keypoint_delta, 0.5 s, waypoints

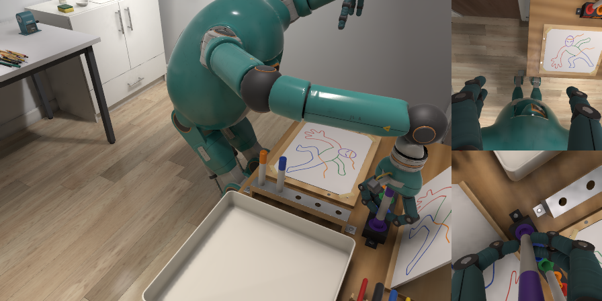R 329 562 512, -4 100 4, -52 -5 85, 16, tips 0 -20 130, 12 13 131, -12 14 131. L 353 296 1029, 0 100 0, -51 0 -86, 126, tips 0 75 145, 12 -74 147, -12 -74 147. Base. Camera 1424, -1 60 80, 100 1 0

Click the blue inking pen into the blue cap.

R489385505503501493500500506t500499500i500507500m500506500 L500500500
